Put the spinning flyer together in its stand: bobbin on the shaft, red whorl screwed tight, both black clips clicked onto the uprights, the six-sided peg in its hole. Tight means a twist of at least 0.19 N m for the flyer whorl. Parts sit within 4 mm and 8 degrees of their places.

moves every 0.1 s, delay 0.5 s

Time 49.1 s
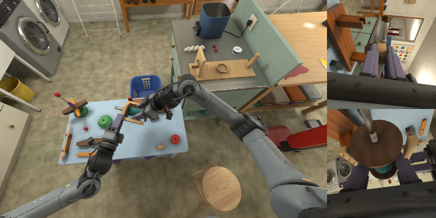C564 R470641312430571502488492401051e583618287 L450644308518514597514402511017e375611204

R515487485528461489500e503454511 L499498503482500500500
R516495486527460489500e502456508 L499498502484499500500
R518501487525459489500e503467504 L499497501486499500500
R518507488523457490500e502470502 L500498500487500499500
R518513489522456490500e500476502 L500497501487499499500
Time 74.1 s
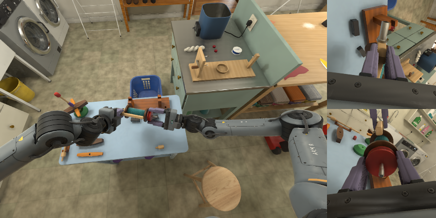C564 R479642311402503520512431572054e610600284 L446636312515576563513435575017e371584231

R500500500446502511500 L500501498512500497500
R500500500446502512500 L501502498513500497500
R499500500445502512500 L501503497514500496500
R499500500445502512500e501506495 L501503497516499496500
R499499500446502511500 L500502497516499496500
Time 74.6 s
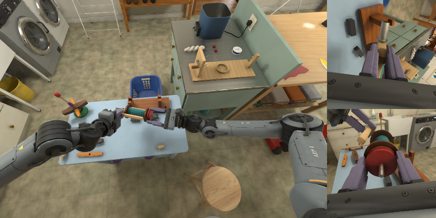C564 R479642312402503520520509598054e612603281 L446637312517568572511426567017e368588221

R499499500446503511500 L500503498516500496500
R499500501446503511500 L500503499517500497500
R499501500446503512500 L500503499516499497500
R500500501446502511500e500507494 L500503500515499497500
R499500500446502511500 L500502500515499498500
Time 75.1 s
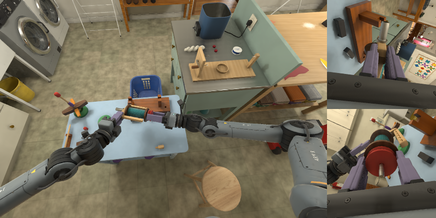C564 R479642311402503519511591540054e613607277 L446639310519546587506411546017e366596207

R500500500446502511500 L500502500513499498500
R500500499446502511500 L500502499511500498500
R500500500445501511500e500505495 L500502501510500498500
R500500501446501511500 L501502501508500499500
R501500501446501511500 L501501501505500499500
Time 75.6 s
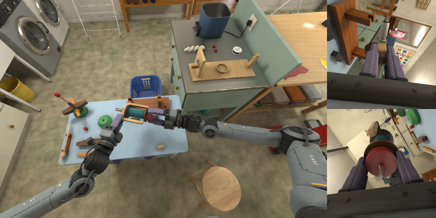C564 R478642312402503520489575434054e613612273 L446641309520516597499401516017e371607204

R500500500446502512500 L500500500503500500500e502502504
R499500500446502512500
R499499500446502511500e499506494
R500499500445502511500
R500500501445502511500
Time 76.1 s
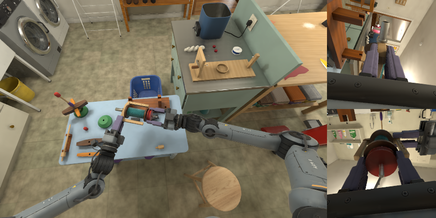C564 R479642312402504520480480404054e614616269 L446643309520500598496400501017e375614204

R500501500446502511500
R500500500448502510500e498507493
R500500500455502509500
R500500501466501506500
R500501500481501503500
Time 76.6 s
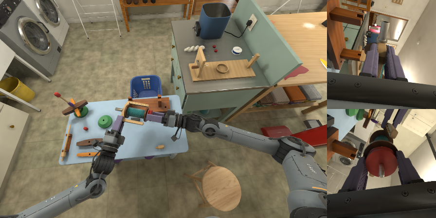C564 R479642311402503520489409461054e613621264 L446643309520499598496400500017e375613205

hold
R500500500
hold
hold
R500500500499500499500
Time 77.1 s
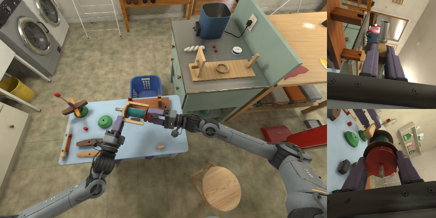C564 R478642311402503520505408539054e612624260 L446643309520499598496400500017e375613205

hold
hold
hold
R500501500500499500512
hold
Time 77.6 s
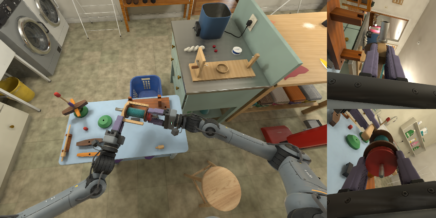C564 R479642311402503520506409541054e612624260 L446643309520499598497400500017e375613205

R500500500500500499500
hold
R500500500505500498500
R500500500526499494500
R500500500547498490500e503490510
